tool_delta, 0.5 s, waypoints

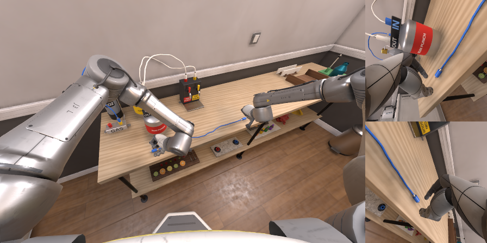R 448 593 586, 50 82 26, -38 -5 92, 16, tips 15 28 134, 16 74 135, 7 47 80, -11 43 71. L -151 592 332, -55 82 -18, 38 5 -93, 17, tips 15 -27 134, 16 -74 135, 7 -47 80, -11 -43 71. Base. Camera 664, 0 73 68, 100 0 0

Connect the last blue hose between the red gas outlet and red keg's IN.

R505535527500500500499t500500500i500500500m500500499r500500500 L520464518500501500498t500500500i500501500m500500500r500500500 B500500500
